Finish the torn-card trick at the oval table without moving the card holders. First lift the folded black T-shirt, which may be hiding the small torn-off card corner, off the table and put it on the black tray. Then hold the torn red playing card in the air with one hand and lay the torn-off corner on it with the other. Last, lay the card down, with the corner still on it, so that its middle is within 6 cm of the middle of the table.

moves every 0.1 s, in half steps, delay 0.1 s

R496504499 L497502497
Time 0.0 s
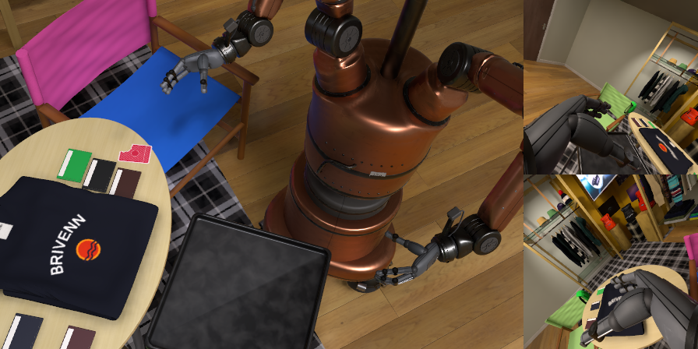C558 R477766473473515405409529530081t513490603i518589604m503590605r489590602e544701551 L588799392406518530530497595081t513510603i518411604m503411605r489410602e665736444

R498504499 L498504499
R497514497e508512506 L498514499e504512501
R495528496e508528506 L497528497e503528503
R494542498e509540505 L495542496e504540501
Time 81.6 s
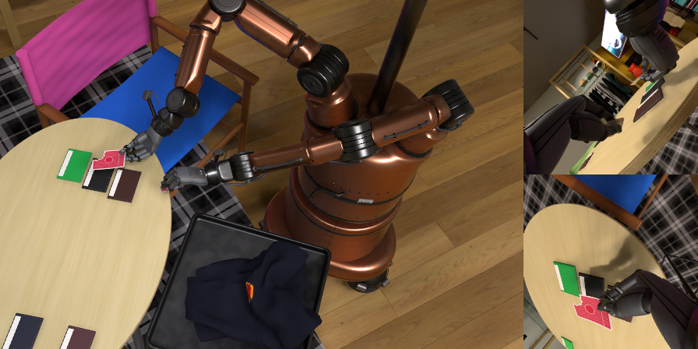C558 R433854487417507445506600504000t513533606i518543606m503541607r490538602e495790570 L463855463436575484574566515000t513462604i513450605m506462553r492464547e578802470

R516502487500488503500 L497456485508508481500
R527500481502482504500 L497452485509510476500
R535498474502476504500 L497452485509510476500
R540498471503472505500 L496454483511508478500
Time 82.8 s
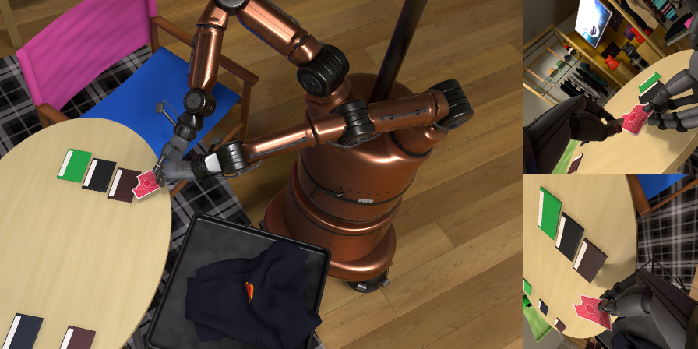C558 R458851470458503409490599508000t513533606i518543606m503541607r490538602e497785571 L462842459457590499590542512000t513462604i513451605m506462553r492464547e575798478

R517502486500486503500
R507502495500494500500
R500502497500498500500
hold
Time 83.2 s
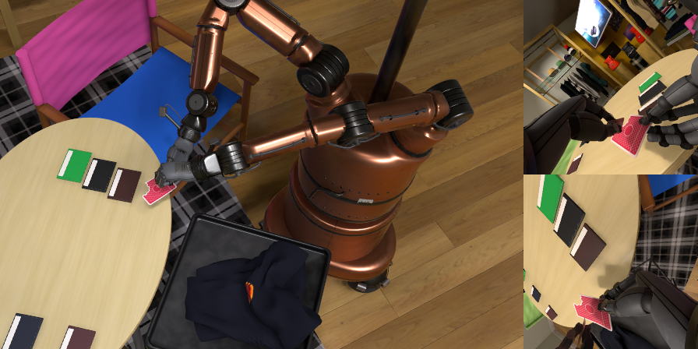C558 R461851469464502407488599507000t513533606i518543606m503541607r490538602e497785571 L462842459457590499590543512000t513462604i513451605m506462553r492464547e575799479

hold
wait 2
L493502496
hold
L491504498
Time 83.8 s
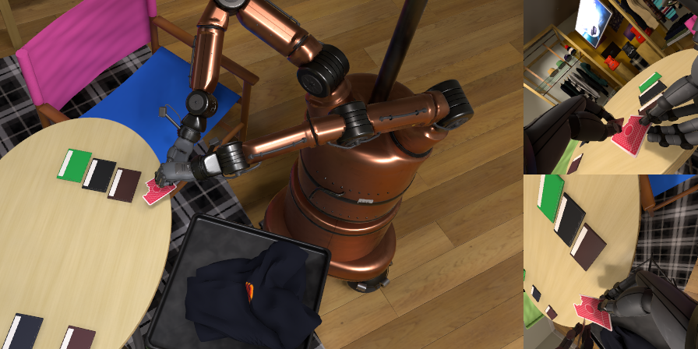C558 R461851469464502407488599507000t513533606i518543606m503541607r490538602e497785571 L461842458457590499590543512000t513462604i513451605m506462553r492464547e575799479

hold
hold
hold
R498502496 L494508498
R498502493 L494514498
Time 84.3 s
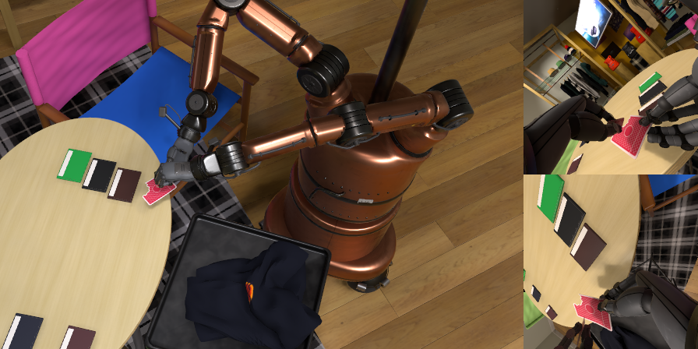C558 R461851469464502407488599507000t513533606i518543606m503541607r490538602e497785571 L461842459457590499590543512000t513462604i513451605m506462553r492464547e575799479

R498504493 L493516496
R497504495 L493514496
L494510498
R497502497 L494508498
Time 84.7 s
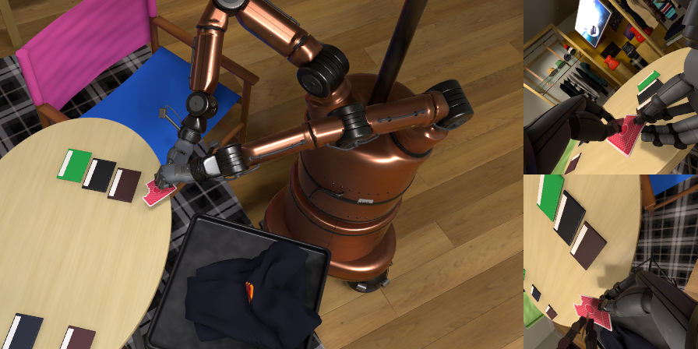C558 R461851468464502407488599507000t513533606i518543606m503541607r490538602e496785570 L461845459457590499590543512000t513462604i513451605m506462553r492464547e575801478

hold
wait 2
Lt501491496i502510497
L494504498501502498500t500499498i500505498m500500502r500501503
L496504499t500509500i500499500m500503506r500502507
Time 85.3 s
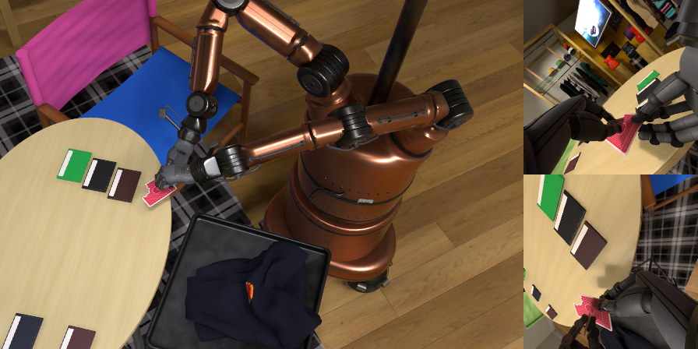C558 R461851467464502407488599507000t513533606i518543606m503541607r490538602e496785570 L461846459457590499590543512000t513462604i514451605m506462553r492464547e575801478

L500502497t499511500i499496500m500503507r500501506
L504500498t499512501i499495501m500501507r500501505
L508500499t499507500m500499504r500500503
L508500499t500502500
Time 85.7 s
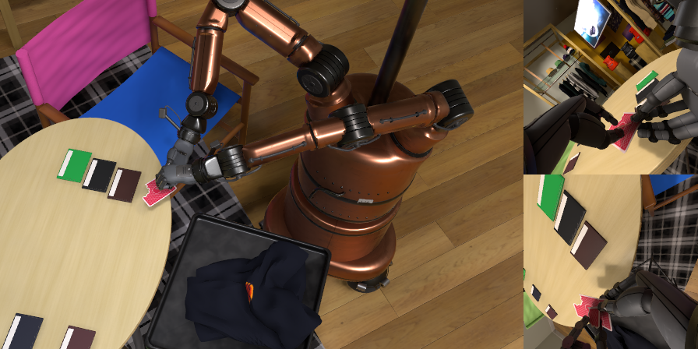C558 R461851467464502407488599507000t513533606i518543606m503541607r490538602e496785570 L463846459458591500590542511005t512473604i513448605m506465561r492466554e576797476

L510496498r500500501
L508494499
R497504497 L506492499
L501486498
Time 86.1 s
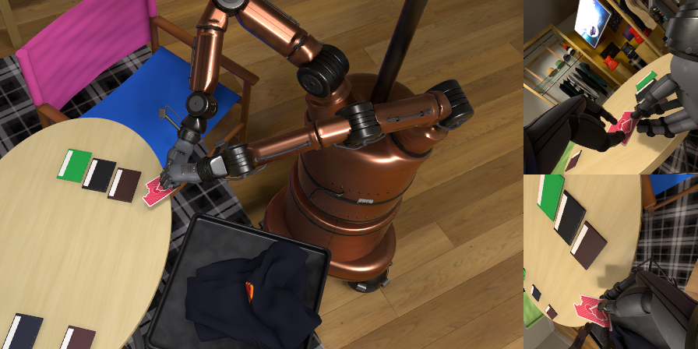C558 R461851467464502407488599507000t513533606i518543606m503541607r490538602e496786570 L466844459458591500590542511006t512474604i513447606m506464562r492466556e579792475

R497504497 L501478498
R493504496 L507468495
R487504494 L512460492
R476504488500502500500 L522462490500498500500
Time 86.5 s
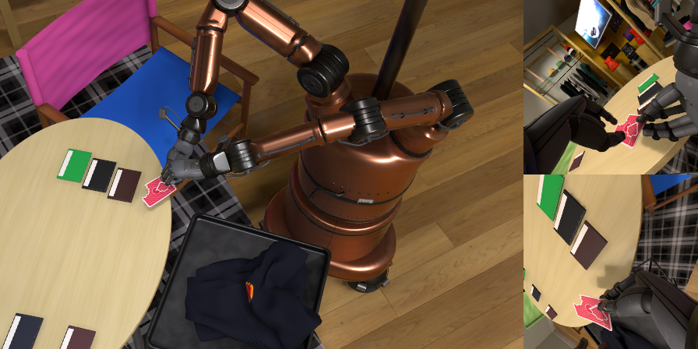C558 R461851467464502407488599507000t513533606i518543606m503541607r490538602e496786569 L468838459457590500590542511006t512474604i513447606m506464562r492466556e581786474

R470502483500504500500 L532466493498496499500
R464502478500508500500 L542472496498494499500
R456502474500512500500 L551478501498492499500
R449504471501514498500 L556484502498492496500
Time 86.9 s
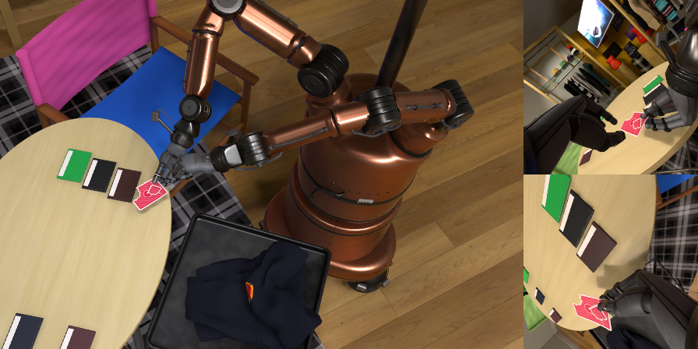C558 R454851463460502408488599507000t513533606i518543606m503541607r490538602e493787563 L476830458457590498589542514006t512474604i513447606m506464562r492466556e589773474

R444504467500518500500 L556484505498492496500
R441506464500520500500 L554482504497492497500
R440512463501522498500 L553482502497492497500
R438514459501524498500 L546486502500494497500
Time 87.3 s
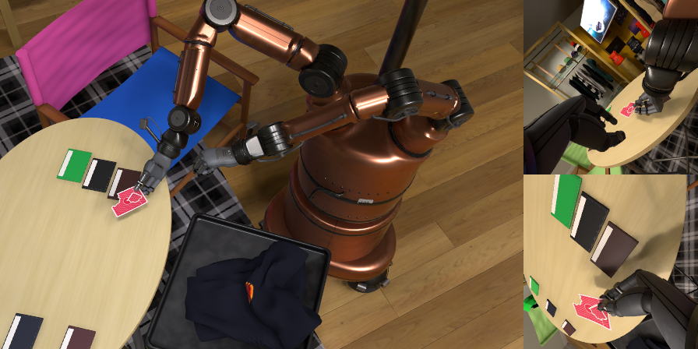C558 R444852457450502413489599508000t513533606i518543606m503541607r490538602e490788556 L488827459459591494589541518006t512474604i513447606m506464562r492466556e596763476

R438518459501524498500 L534490503500496497500
R437520457503524497500 L517496501
R437520457504524495500e490524434
R438520459505526491500
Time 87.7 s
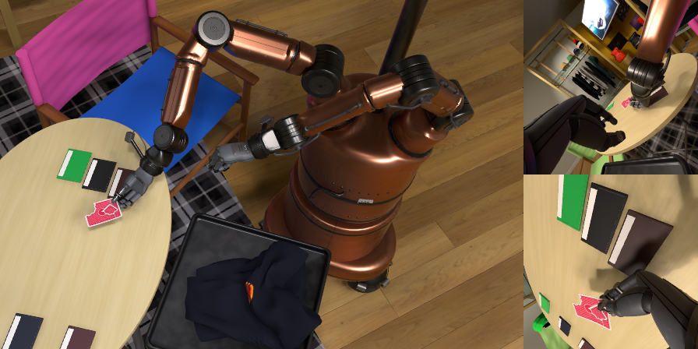C558 R428855448434504425493599512000t513533606i518543606m503541607r490538602e485795538 L496824460460591492589540521006t512474604i513447606m506464562r492466556e602757478

R441520461505524488500
R445518462505522488500
R449518465505520488500
R454518467503518487500
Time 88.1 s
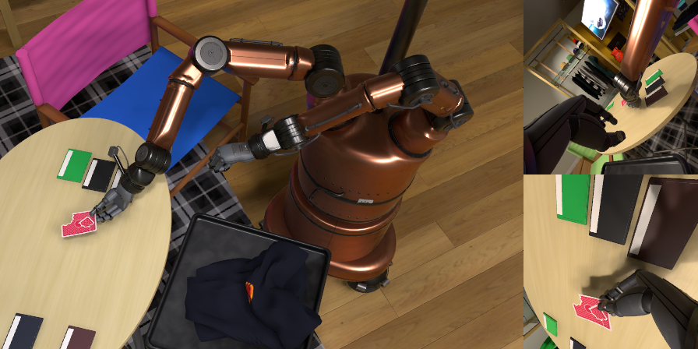C558 R417859441424511436502599515000t513533606i518543606m503541607r490538602e485800525 L496824460461592492589540521006t512474604i513447606m506464562r492466556e602757479

R461516472503516487500
R468512479505512488500
R476512485503508490500
R484514492501504493500
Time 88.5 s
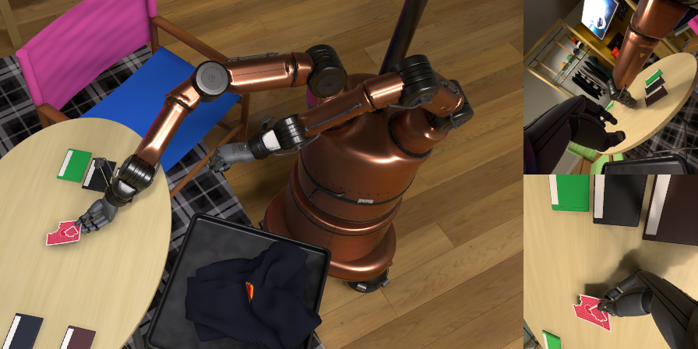C558 R409862435418522446514597518000t513532606i518543606m503541607r490538602e487810511 L496824460461592492589540521006t512474604i513447606m506464562r492466556e602757479

R488512495501502496500
R491512498
hold
hold
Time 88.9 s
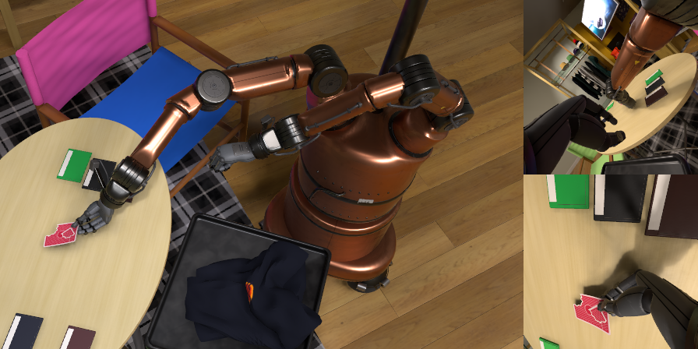C558 R409863435419525448518597518000t512532606i518543606m503539606r490538602e488811509 L496824460461591492589540521006t512474604i513447606m506464562r492466556e602757479

R485508496497502500500t501509497i500496498m500499498r499502500 L507502501500498500500t500512500i500489500
R481506495494502498500t500500499i500504500m499509501r499508500 L519500503497498500500t500524500i500477500
R484506494494500498500t500491499i500512500m500516499r499516500 L524498502t500534499i499467498
R488504495494500498500t500488499i500516500m500515500r500517500 L524500499t500528499i500473498
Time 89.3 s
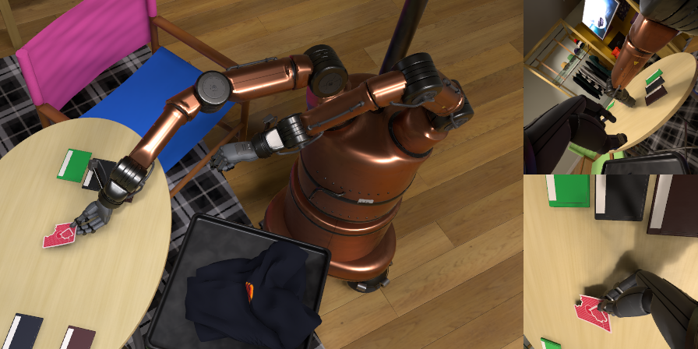C558 R407862435419525448520597515000t513531606i518543606m503541606r489542602e488812508 L500823460460591490589541521028t512488605i512432606m506464562r492466556e605754479

R488506495494500498500t500488499i500516500m500519500r501511500 L520500498m500500501
R490510497496500499500t500493499i500509499m500519500r501508500 L517500501
R491512498496500499500m500520500r500505500 L513500500
Rm500520501 L507502498t500501500
